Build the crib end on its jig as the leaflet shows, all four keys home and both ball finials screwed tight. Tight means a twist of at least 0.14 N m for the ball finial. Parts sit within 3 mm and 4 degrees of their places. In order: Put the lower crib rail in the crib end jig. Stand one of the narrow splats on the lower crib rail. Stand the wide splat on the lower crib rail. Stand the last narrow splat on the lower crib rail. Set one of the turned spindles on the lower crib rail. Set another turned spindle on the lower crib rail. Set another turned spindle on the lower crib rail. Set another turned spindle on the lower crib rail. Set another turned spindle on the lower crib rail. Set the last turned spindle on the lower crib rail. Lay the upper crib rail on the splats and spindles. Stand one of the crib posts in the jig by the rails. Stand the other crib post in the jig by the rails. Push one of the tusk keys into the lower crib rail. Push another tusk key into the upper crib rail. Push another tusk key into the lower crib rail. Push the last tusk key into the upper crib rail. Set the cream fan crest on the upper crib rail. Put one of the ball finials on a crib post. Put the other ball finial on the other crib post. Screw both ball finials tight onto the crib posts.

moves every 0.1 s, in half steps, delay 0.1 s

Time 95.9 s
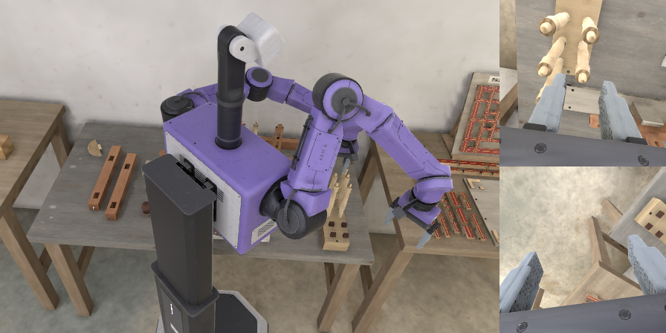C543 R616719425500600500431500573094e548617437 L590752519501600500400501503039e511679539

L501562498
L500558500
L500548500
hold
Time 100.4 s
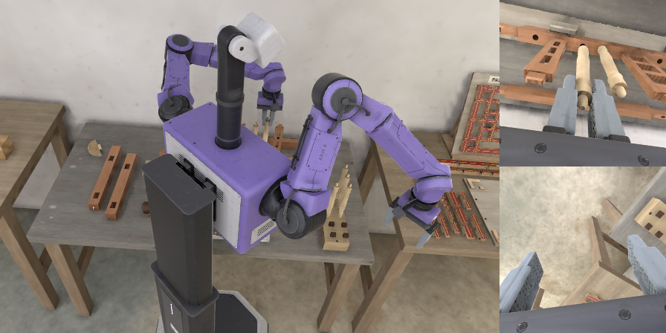C543 R616719425500600500431500573094e548617437 L526740566500600500400500503018e444668568

L498526499
L498528499
L498528499
L500528500
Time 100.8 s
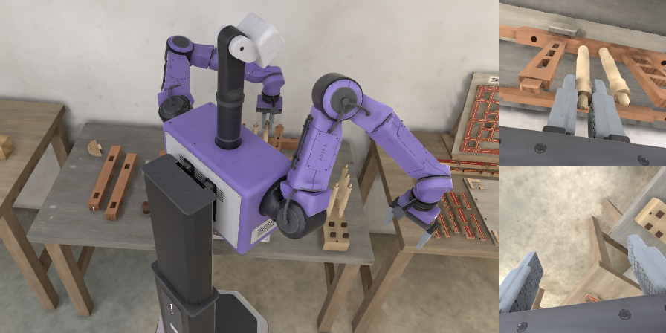C543 R616719425500600500431500573094e548617437 L526744566501600500400501503018e444670568

L500524500
L500516500
hold
L500504500
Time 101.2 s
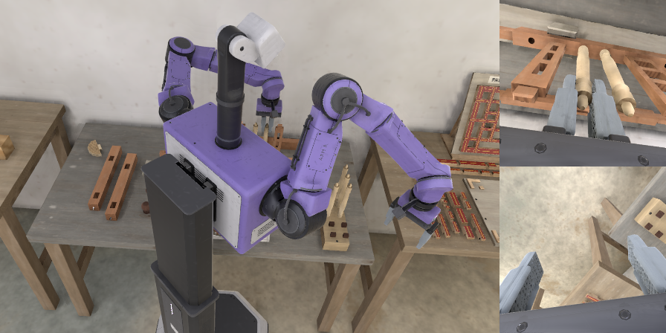C543 R616719425500600500431500573094e548617437 L526747566500600501400500503018e444670568

hold
hold
L500500500
hold
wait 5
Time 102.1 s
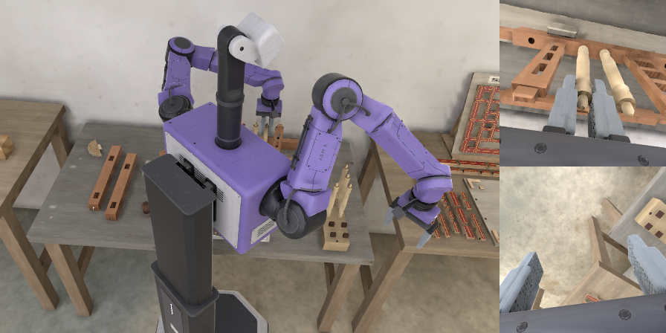C543 R616719425500600500431500573094e548617437 L526747566501600501400500503018e444670568

hold
L500500500500500500517
L500502500
hold
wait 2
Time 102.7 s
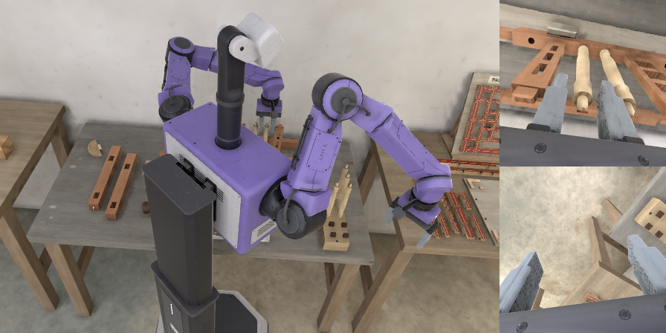C543 R616719425500600500431500573094e548617437 L526747566501600501400500503035e444670568

hold
L500494500
L500474500
L504448498500498500500
L513424487500492500500
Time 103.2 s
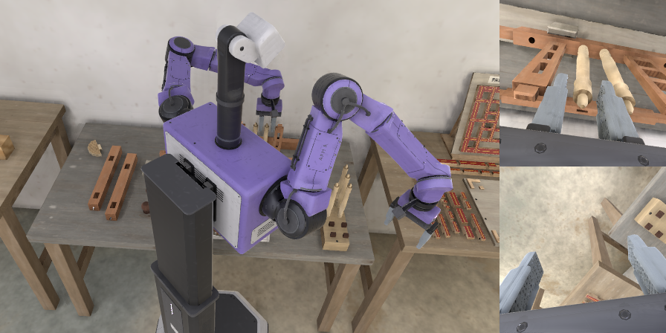C543 R616719425500600500431500573094e548617437 L526744566501600501400501503035e444669568

L530418470500486500500
L562444441499478502500
L593478413499472502500
L614510393499470502500
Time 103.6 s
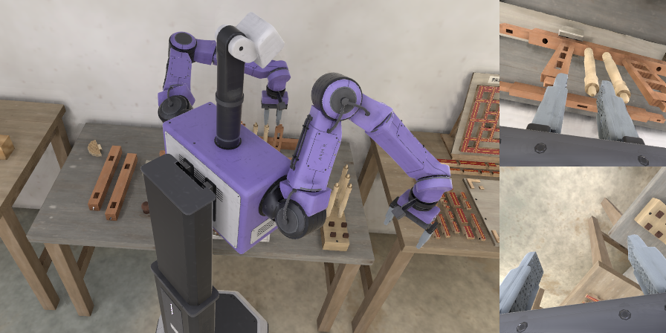C543 R616719425500600500431500573094e548617437 L531734561500600501400500495035e447665567

L624528386498470499500
L625536380498472499500
L625540380498474499504e648528463
L625540380499474497500e646534452
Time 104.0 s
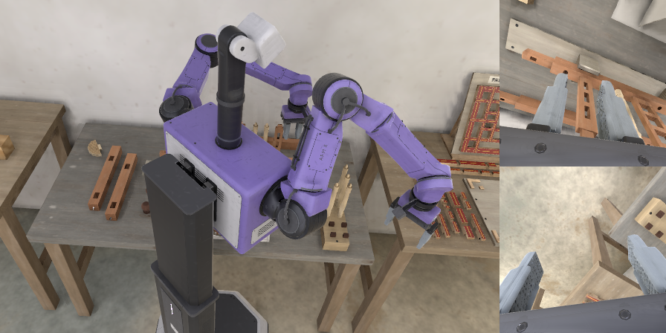C543 R617719425500600500431500573094e548617437 L550738544499600500402499480035e468665566

L625540380499474497500e643542440
L625542380499474497500e637540426
L625542380499474497500e633542411
L622540382499476497500
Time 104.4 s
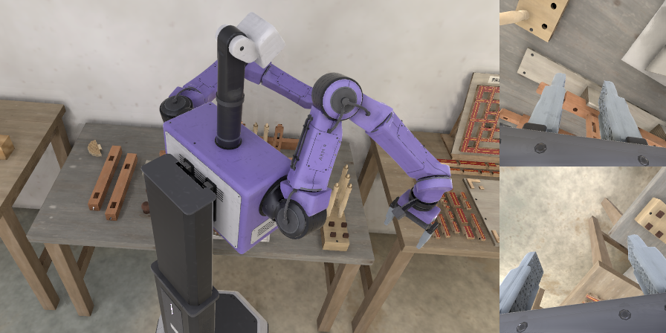C543 R616719425500600500431500573094e548617437 L569744526499600500406499466039e491670557

L613538391499478497500
L590530411499482497500
L566522436499486497500
L538514463
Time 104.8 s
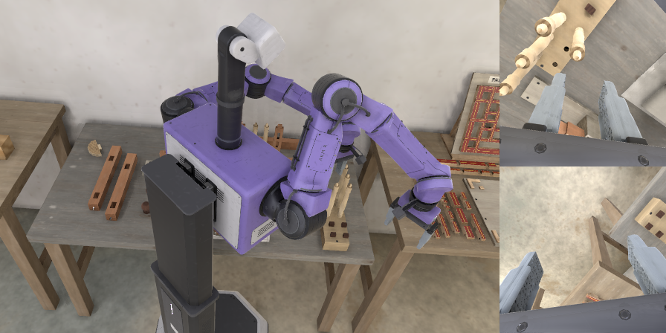C543 R617719425500600500432500573094e548617437 L586750510499600500411499455039e509676541

L518508484
hold
hold
L500500500500500500500
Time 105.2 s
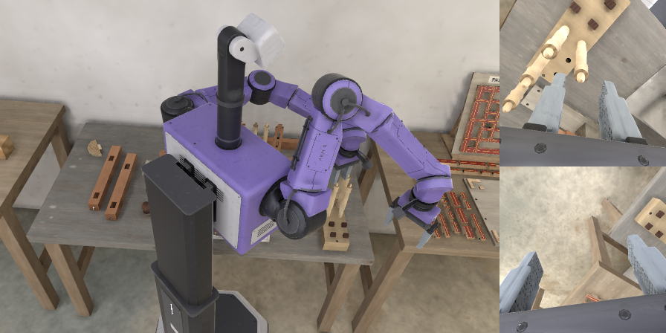C543 R616719425500600500431500573094e548617437 L590751506500600500412500453039e513678536

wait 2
L502514501
L503530502
L502550501
L502562501
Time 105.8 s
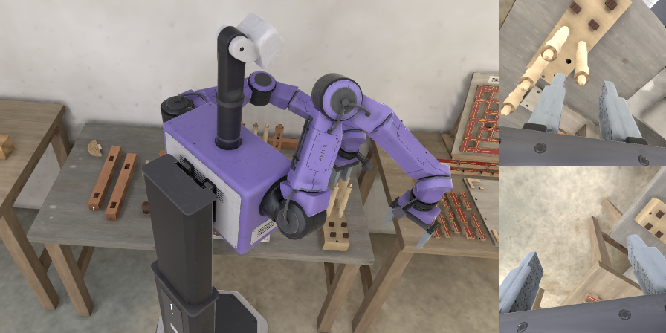C543 R616719425500600500431500573094e548617437 L590753507500600500412500453039e513679536

L500560500
L500548500
L500530500
hold
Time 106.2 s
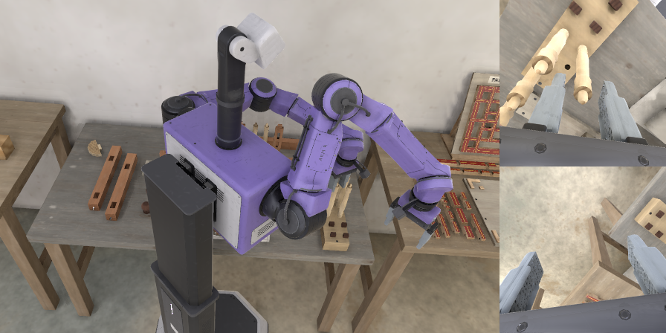C543 R616719425500600500431500573094e548617437 L590763506500600500412500453039e514685534

hold
hold
L500500500500500500462
hold
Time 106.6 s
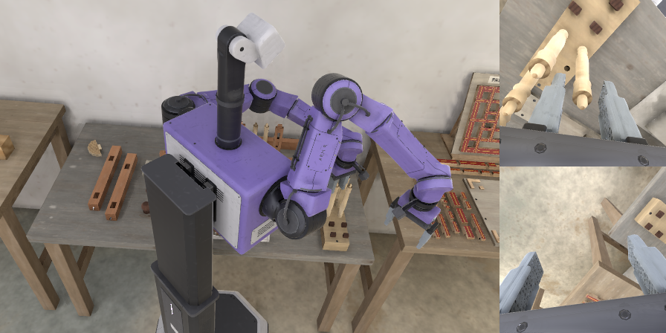C543 R616719425500600500431500573094e548617437 L590763506500600500412500453038e514686534

hold
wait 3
L500480500
L499458502
L495428507
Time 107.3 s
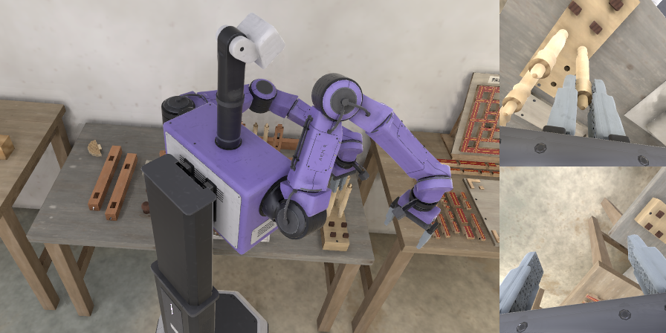C543 R616719425500600500431500573094e548617437 L590763506500600500412500453018e514685534

L488412518
L469412549
L446422579
L428438606
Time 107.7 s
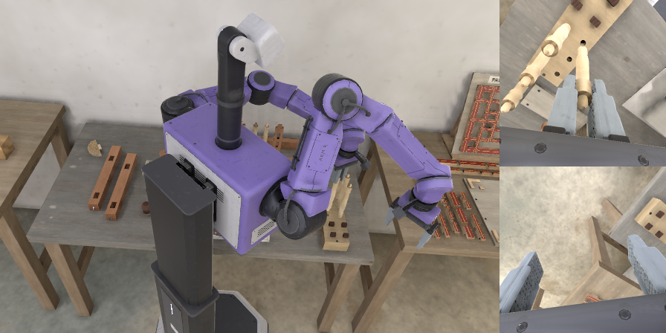C543 R617719425500600500431500573094e548617437 L589751509500600500412500453018e512678538

L418448621
L414456626
L413458627
L413462627
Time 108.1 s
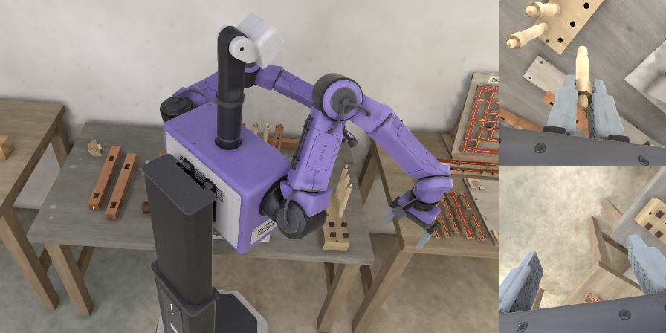C543 R616719425500600500431500573094e548617437 L576741529501600500412500453018e495670554

L413464627
L412466629
L412472629
L417486622
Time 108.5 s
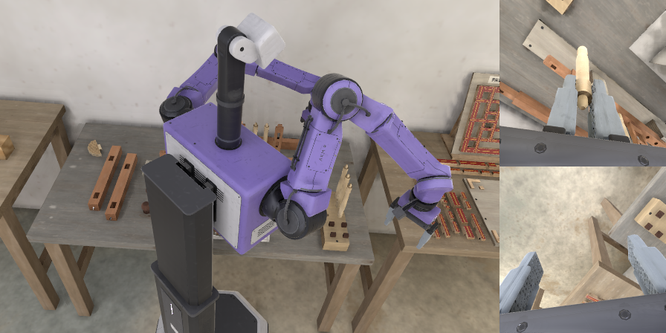C543 R616719425500600500431500573094e548617437 L563736548500600500412500453018e479666562

L427502610
L448522576502498501500
L472532544
L489528517
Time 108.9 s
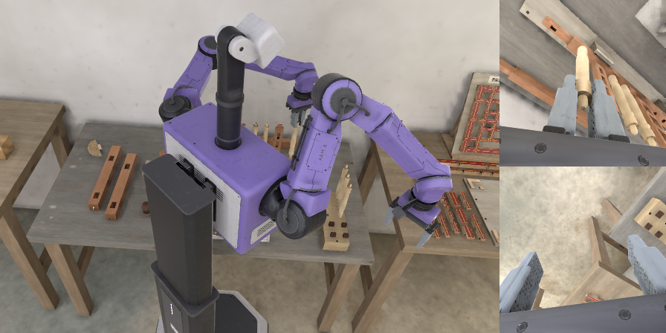C543 R616719425500600500431500573094e548617437 L553735563500600499412500453018e470666565

hold
hold
hold
hold
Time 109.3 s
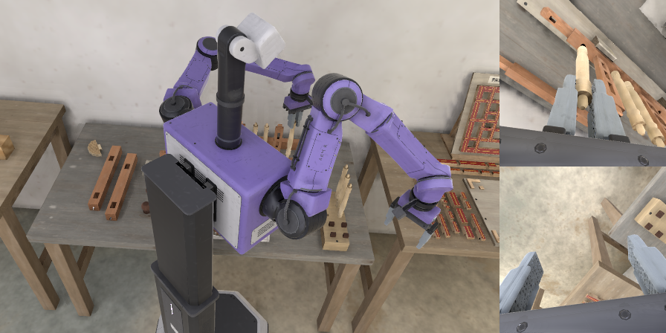C543 R617719425500600500431500573094e548617437 L551739565500600500412500452018e469668566

L500508500
L500516500497502501500
L500524500
L500526500
